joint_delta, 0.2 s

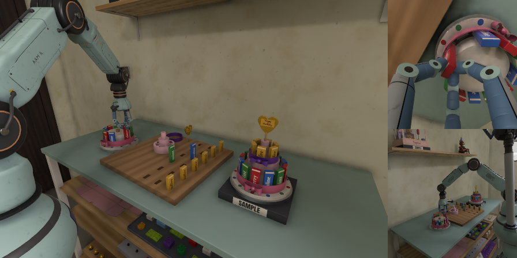R joints -26 39 86 -4 51 -63, 507 243 965, 0 -2 -100, -2 100 -2, 6, tips 0 -17 146, 6 5 143, -6 5 144. Torso joints 311. Base. Camera -73 -555 1286, 79 51 -34, 55 -84 0

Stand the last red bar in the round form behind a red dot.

R501515505499478501499t500524485i495482492m505483492
